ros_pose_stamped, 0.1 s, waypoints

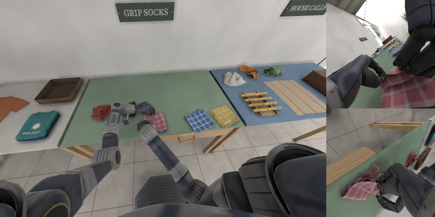R 458 34 864, 71 -42 -57, 8 85 -52, 0, tips 13 42 124, 22 51 126, 1 50 127, -13 47 122, -28 49 109. L 557 11 859, 8 -57 -82, -12 81 -57, 0, tips 15 -37 124, 21 -51 126, 9 -51 127, -12 -47 122, -28 -49 110. Base. Camera 108 -8 1491, 61 -7 -79, -12 -99 0
right_pose: {position: {x: 0.4584, y: 0.0343, z: 0.8635}, orientation: {x: -0.070, y: 0.883, z: -0.267, w: 0.379}}
right_gripper: {position: 0.0000}
right_thumb: {thumb_x: 0.0125, thumb_y: 0.0421, thumb_z: 0.1242}
right_index: {index_x: 0.0218, index_y: 0.0508, index_z: 0.1258}
right_middle: {middle_x: 0.0013, middle_y: 0.0502, middle_z: 0.1270}
right_ring: {ring_x: -0.0128, ring_y: 0.0472, ring_z: 0.1217}
right_little: {little_x: -0.0275, little_y: 0.0491, little_z: 0.1092}
left_pose: {position: {x: 0.5574, y: 0.0109, z: 0.8595}, orientation: {x: -0.068, y: 0.952, z: -0.299, w: 0.019}}
left_gripper: {position: 0.0000}
left_thumb: {thumb_x: 0.0149, thumb_y: -0.0370, thumb_z: 0.1242}
left_index: {index_x: 0.0212, index_y: -0.0513, index_z: 0.1259}
left_middle: {middle_x: 0.0087, middle_y: -0.0509, middle_z: 0.1273}
left_ring: {ring_x: -0.0123, ring_y: -0.0473, ring_z: 0.1220}
left_little: {little_x: -0.0279, little_y: -0.0491, little_z: 0.1095}
base: {forward: 0.0000, left: 0.0000, turn_left: 0.000}

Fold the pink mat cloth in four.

right_pose: {position: {x: 0.4581, y: 0.0494, z: 0.8502}, orientation: {x: -0.089, y: 0.876, z: -0.292, w: 0.374}}
right_thumb: {thumb_x: 0.0191, thumb_y: 0.0751, thumb_z: 0.1071}
right_index: {index_x: 0.0189, index_y: 0.0312, index_z: 0.1172}
right_middle: {middle_x: 0.0055, middle_y: 0.0375, middle_z: 0.1202}
right_ring: {ring_x: -0.0128, ring_y: 0.0479, ring_z: 0.1217}
right_little: {little_x: -0.0277, little_y: 0.0499, little_z: 0.1092}
left_pose: {position: {x: 0.5574, y: 0.0268, z: 0.8507}, orientation: {x: -0.065, y: 0.943, z: -0.324, w: 0.022}}
left_thumb: {thumb_x: 0.0194, thumb_y: -0.0695, thumb_z: 0.1089}
left_index: {index_x: 0.0191, index_y: -0.0315, index_z: 0.1168}
left_middle: {middle_x: 0.0049, middle_y: -0.0377, middle_z: 0.1203}
left_ring: {ring_x: -0.0122, ring_y: -0.0472, ring_z: 0.1219}
left_little: {little_x: -0.0278, little_y: -0.0491, little_z: 0.1095}
base: {forward: -0.0001, left: 0.0001, turn_left: 0.000}
